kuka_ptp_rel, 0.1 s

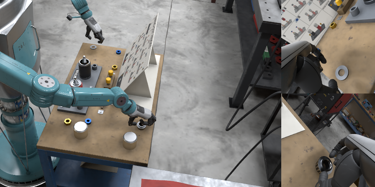R joints 82 21 -96 49 70 -37 28, 690 -179 14, 2 0 -100, 98 21 2, 25, tips 17 19 106, 17 74 107, 6 44 74. L joints 45 94 -74 131 43 -28 38, 356 341 33, 1 0 -100, -91 41 -1, 29, tips 16 -17 107, 16 -77 107, 6 -44 74. Torso joints 328. Base. Camera 729 -1095 1123, -4 71 -71, 99 14 8

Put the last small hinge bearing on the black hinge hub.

R: GRIP(23.5)
R: SET_thumb({thumb_x 0.0, thumb_y 2.4, thumb_z 0.0})
R: SET_index({index_x 0.0, index_y -2.5, index_z 0.0})
L: GRIP(28.4)
